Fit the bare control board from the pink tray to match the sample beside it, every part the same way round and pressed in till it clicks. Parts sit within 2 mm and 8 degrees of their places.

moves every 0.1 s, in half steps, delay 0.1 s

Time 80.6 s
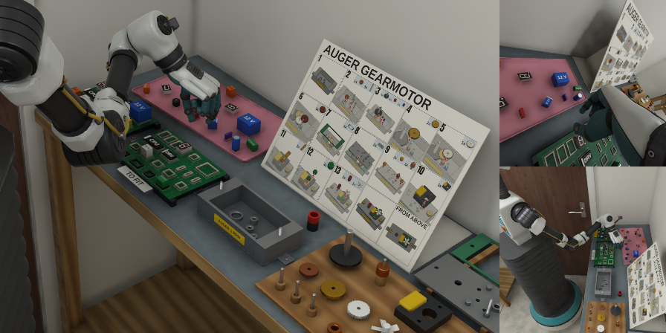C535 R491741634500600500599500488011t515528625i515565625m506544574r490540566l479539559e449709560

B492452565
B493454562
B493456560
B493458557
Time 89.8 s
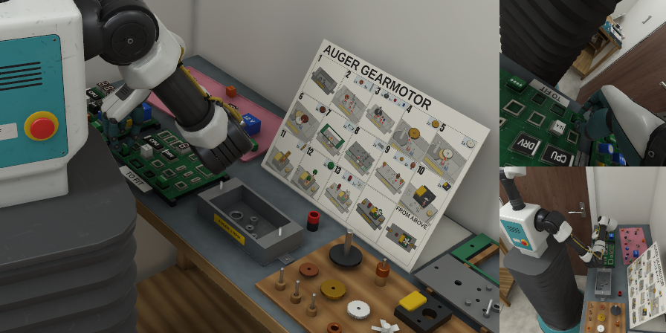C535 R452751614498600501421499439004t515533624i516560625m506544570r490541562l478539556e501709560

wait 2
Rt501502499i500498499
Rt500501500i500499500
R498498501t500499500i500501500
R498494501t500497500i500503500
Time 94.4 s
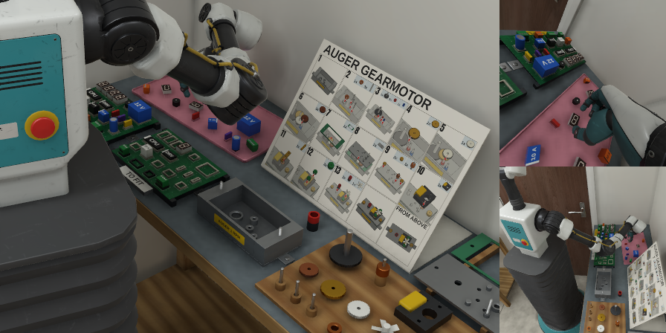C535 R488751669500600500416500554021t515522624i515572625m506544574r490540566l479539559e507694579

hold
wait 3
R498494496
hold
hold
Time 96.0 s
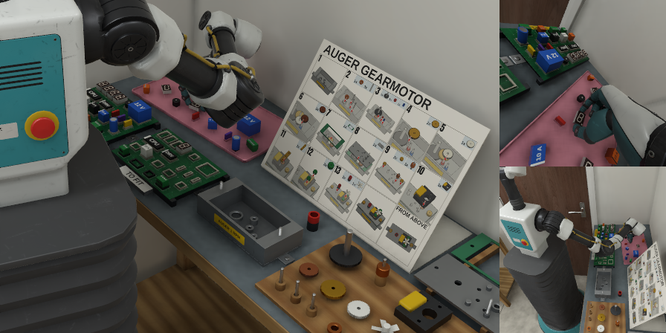C535 R488755668500600500415500553015t515526624i516567626m506544574r490540566l479539559e505695578

Rt500501500i500498499
Rt500502500i500497499m500500498r500501498l500500499
Rt500502499m500500497r500500497l500500498
Rt500504499i500496499m500500497r500500497
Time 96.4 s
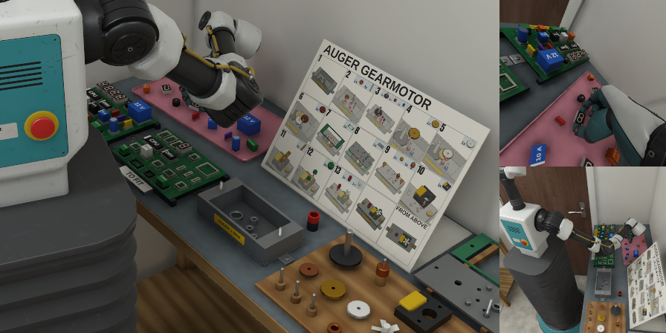C535 R488755668500600500415500553014t515526625i515566625m506544573r490540565l479539559e505695579

Rm500500497r500500498l500500498
hold
hold
R498488496
R498480496500502500500
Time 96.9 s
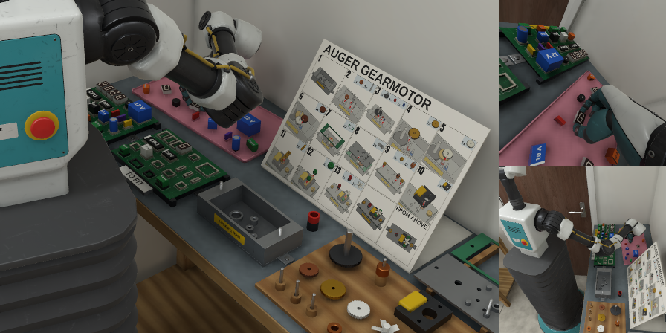C535 R488755668500600500416500553014t515526624i515566625m507544570r490540563l478539556e505695578

R498464490500510500500
R494454483500522500500
R493456470499538498500
R487468460500552500500
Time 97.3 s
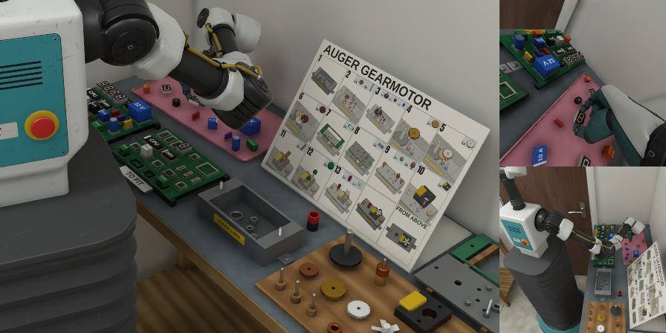C535 R488749666500600500421500562014t515526624i515566625m507544570r490540563l478539556e514693572

R483482450500560500500
R480490450501564502500
R481496451501566502500
R481498451501570502500
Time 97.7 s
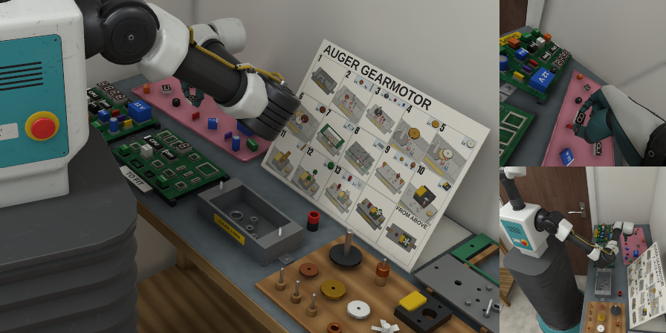C535 R485746656500600500453500588014t515526624i515566625m507544570r490540563l478539556e522691558

R480498450500572500500
R480498445500578500500
R480498443500582500500
R480498439500586500500
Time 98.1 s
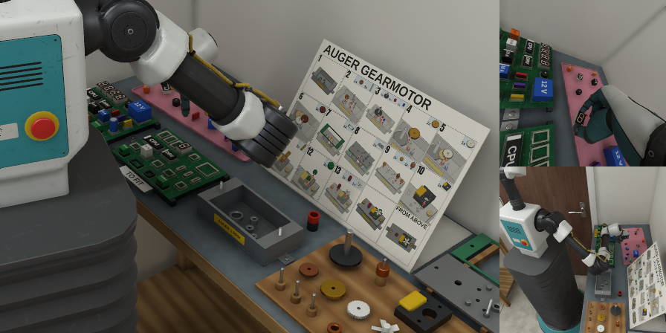C535 R481746646500600501503499600014t515526624i515566625m507544570r490540563l478539556e514703547

R479498441499584498500
R480498443497582499500
R480500448497574499500
R485506459497558499500
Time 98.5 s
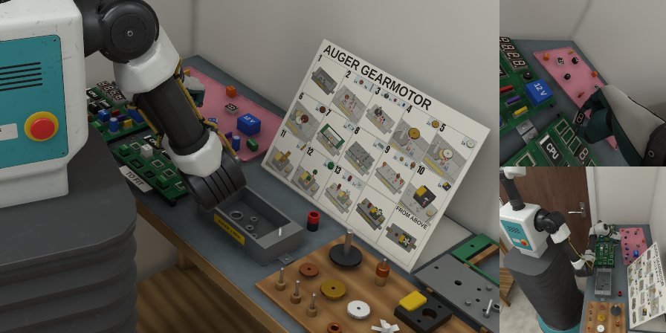C535 R478745634500600501557499582014t515526624i515566625m507544570r490540563l478539556e490718540

R490514474497538499500
R494518487497520499500
R496518495
R497512499
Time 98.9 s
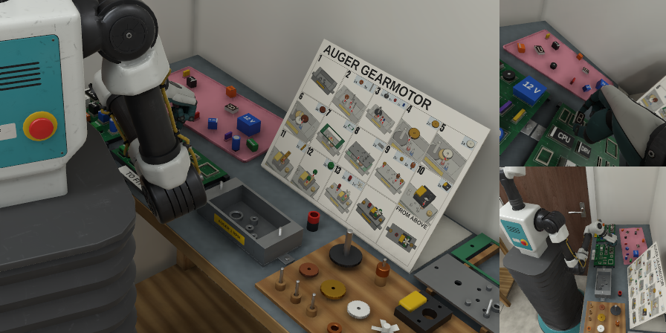C535 R477748629500600500575500566014t515526624i515566625m507544570r490540563l478539556e481721538

hold
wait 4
R498498501
R496500502
hold
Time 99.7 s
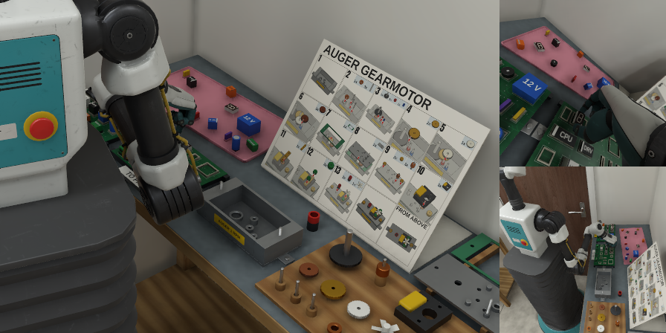C535 R476750629500600500575500566014t515526624i515566625m507544570r490540563l478539556e481721538

R498498501t499504499r500501499
hold
hold
hold
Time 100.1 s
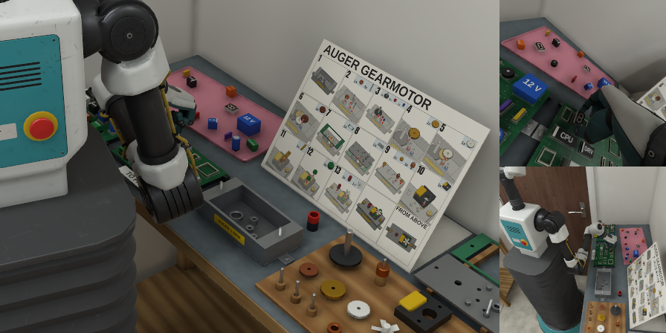C535 R476750629500600500575500566014t514526624i515566625m507544570r490541562l478539556e481721538

R496500502500504496500
R495502503501508493500
R494504501
R496506500
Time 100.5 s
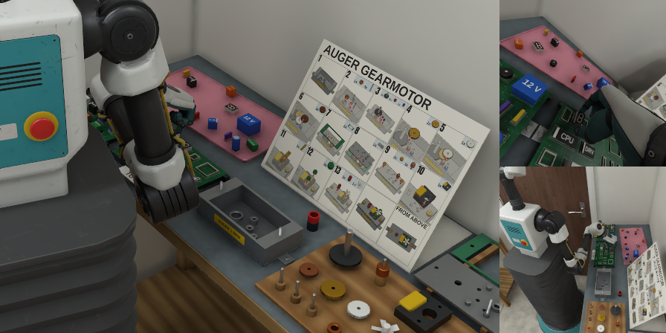C535 R476750630503600500577497563013t514526624i515566625m507544570r490541562l478539556e478722538

R498508501
R500506500
R499504498
hold
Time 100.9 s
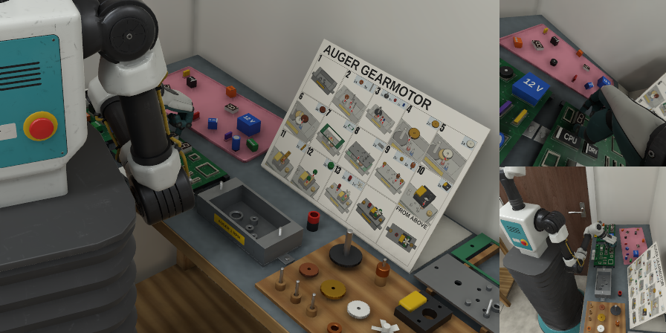C535 R476752630503600501577497563014t514526624i515565625m507544570r490541562l478539556e478722538

hold
R497500499t500502500i500498500
Rt500499500i500499500
R497498499t500498500i500502500
R497494499t500497500i500503500
R496484497
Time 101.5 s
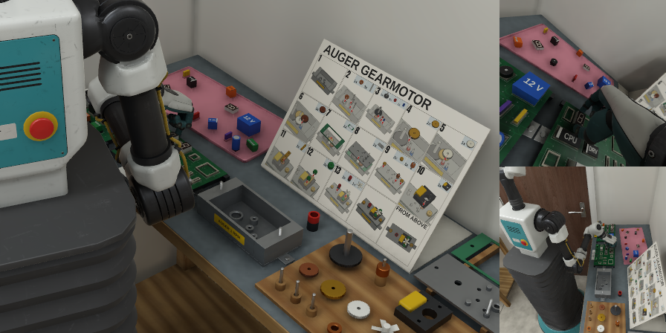C535 R476752629503600500577497563016t514524624i515567625m507544570r490541562l478539556e477722538

R496474497t500499500i500503500m500500501r500500501l500500501
R492468493494500507500t501500500m500500502r500500502l500500502
R487470486490500516500r500499503
R483486484487500519500m500500502r500500502l501500502
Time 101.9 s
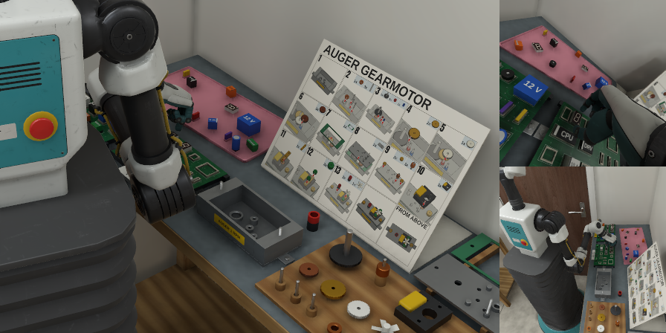C535 R474747628498600497577503563019t514523624i515570625m507544571r490541564l478539558e479721540

R483502484487500519500m500500502r500500502
R489510490r500500501
R493510494m500500502r500499501
R496512497498500501500
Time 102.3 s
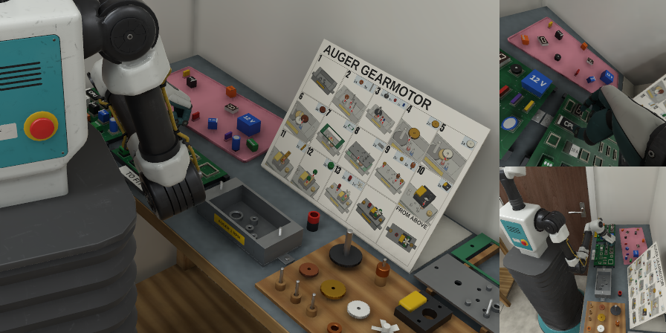C535 R472748625490599491577514563019t515523624i515570625m507544573r490541566l479539559e482721540

R496514497
R498522496496500502500
R497528495
R497532493493500503500i500502501
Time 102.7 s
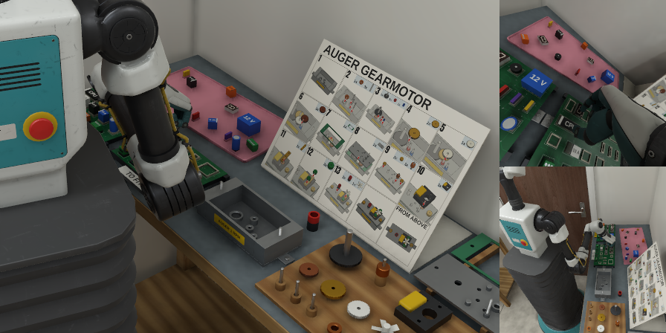C535 R473749626490599492577513563018t515523624i515568624m507544574r490540566l479539559e482721540

R494534492
R493536490i499504502
hold
Ri499506502
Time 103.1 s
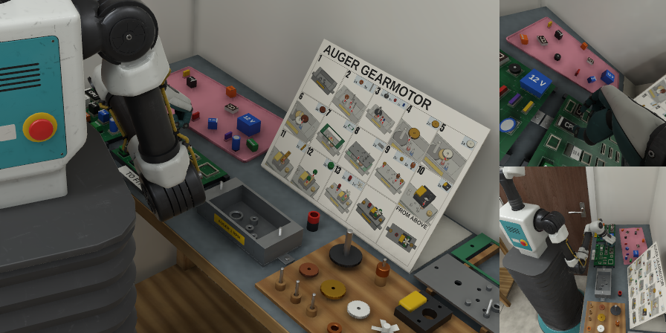C535 R473749626490599493577512563017t515523624i515567624m507544574r490540566l479539559e482721540

Ri500506503
Ri500507503
R493524490491500504500i500508503
R493504494493500503500
R495492504496498502500i499508502
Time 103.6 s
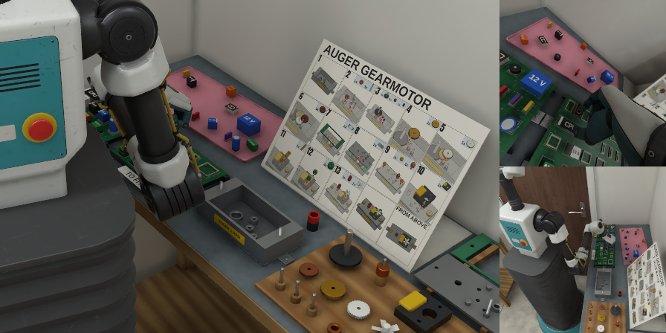C535 R472749625490599492577513563018t515523624i516569626m507544574r490540566l479539559e482721540

R497486517498496501500i499507501
R501484539502494499500t501502500i500496499
R504488564503490496500t501503500i501489498m500500498r500501498l500500499
R506494586504486494500m500500497l500500498
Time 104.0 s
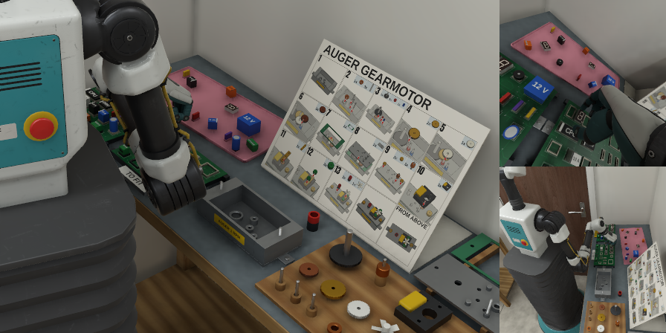C535 R473747633491599492574512566016t515525624i515569626m507544574r490540565l479539559e482720547

R505496599506484493500t500501500i500497499m499500500r500500501l500500501
R506496606508482494500t500502500i500498500m499500500r499500500l501500500
R508496605508482494500t499500500i499500500m500500502r500500501l500500501
R509496602508482494500t500502500i500498500m500500499r500500499l500500499
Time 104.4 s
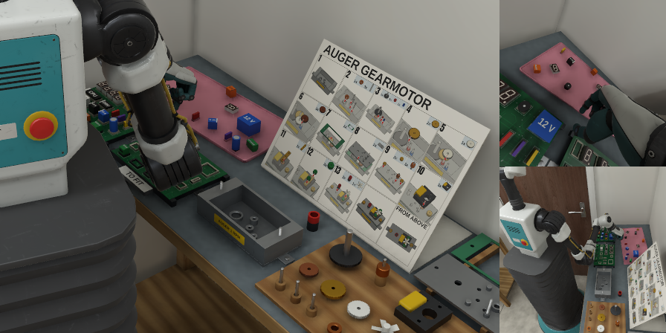C535 R475747654496600495566506575013t515527624i516565625m506544573r490540565l479539559e479717561

R509496593508484494500t500500501i500502500m500500502r500500501l500500501
R506500577506486495500
R503508552505492497500t500499500
R500514529504494498500i499501500
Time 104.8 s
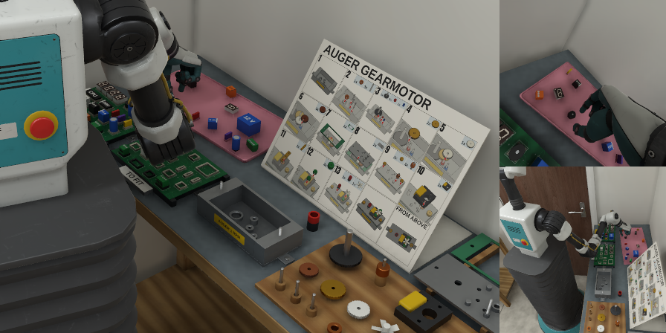C535 R476748671500600499559501581013t515527625i516566625m506544575r490540566l479539560e475713572

R500518509
R500512500
R498506496
hold
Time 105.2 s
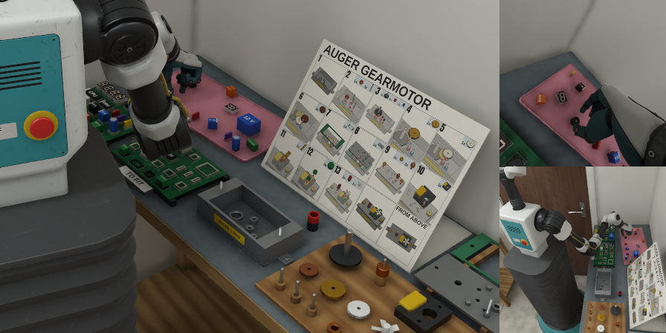C535 R477751672500600499558501582014t515526624i515567625m506544575r490540566l479539560e475712573

hold
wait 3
R500494496
hold
hold
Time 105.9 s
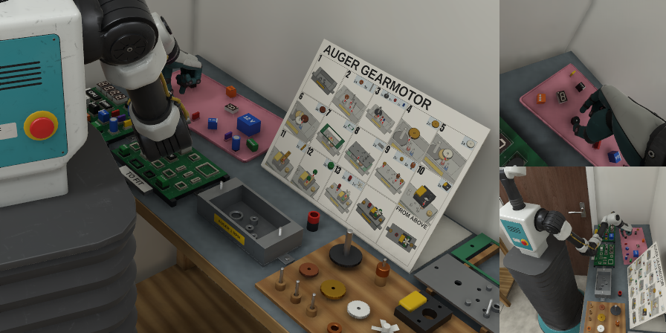C535 R477751672500600500558500582014t515526624i515567625m506544575r490540566l479539560e475713572

hold
R498504496
R497512495
R497518495
R498516496t500505500i500496500
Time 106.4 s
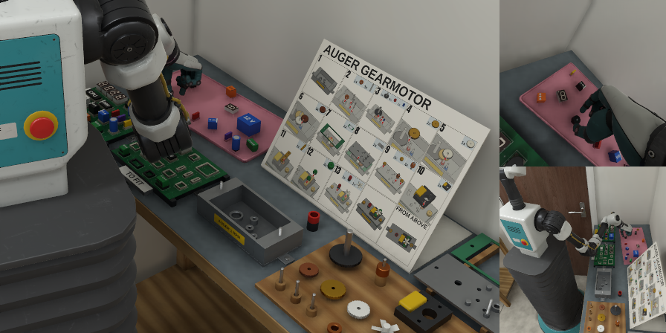C535 R476753671500600499558501582014t515526624i515567625m506544575r490540566l479539560e474713572

R499512498
R499506498t500505500i500496500
Rt500504500i501496500
Rt500499500i501496500
